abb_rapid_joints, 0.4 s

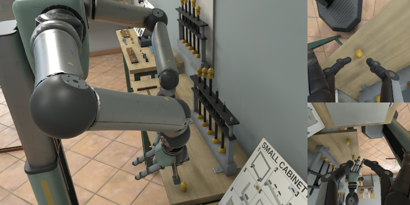R joints 74 89 -107 125 -46 8 -60, 319 -299 998, 1 51 -86, -100 1 -1, 24, tips 0 -22 145, 23 102 129, 0 20 147, -23 103 129. L joints 77 -2 -126 90 -54 -13 46, 381 -28 853, 1 0 -100, 71 71 0, 37, tips 0 28 145, 23 -103 129, 0 -26 146, -23 -102 130. Torso joints 909. Base. Camera 178 -1009 1618, 14 87 -48, 98 -20 -8
T_ROB_R: MoveAbsJ [74.4,89.3,-107.2,124.8,-46.4,7.8,-60.1], vmax, fine, tool0;
T_ROB_R: g_MoveTo 24.3;
T_ROB_R: Set_thumb [0.0,-22.1,144.7];
T_ROB_R: Set_index [23.0,102.4,129.0];
T_ROB_R: Set_middle [0.0,20.0,146.8];
T_ROB_R: Set_ring [-23.0,102.8,128.9];
T_ROB_L: MoveAbsJ [77.4,-1.6,-126.2,89.7,-54.1,-12.9,46.4], vmax, fine, tool0;
T_ROB_L: g_MoveTo 37.2;
T_ROB_L: Set_thumb [0.0,28.4,145.0];
T_ROB_L: Set_index [23.0,-102.7,129.2];
T_ROB_L: Set_middle [0.0,-26.5,146.4];
T_ROB_L: Set_ring [-23.0,-101.8,129.5];
Set_torso [908.7];
Set_base [0.0,0.0,0.0];

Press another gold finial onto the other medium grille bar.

T_ROB_R: g_MoveTo 24.2;
T_ROB_R: Set_thumb [0.0,-22.5,144.9];
T_ROB_R: Set_middle [0.0,19.2,146.4];
T_ROB_L: MoveAbsJ [76.4,-2.0,-126.6,88.1,-53.4,-12.9,45.5], vmax, fine, tool0;
T_ROB_L: g_MoveTo 33.0;
T_ROB_L: Set_thumb [0.0,24.4,145.0];
T_ROB_L: Set_index [23.0,-102.4,128.7];
T_ROB_L: Set_middle [0.0,-23.5,146.4];
T_ROB_L: Set_ring [-23.0,-102.1,129.3];
Set_base [0.1,0.1,0.0];
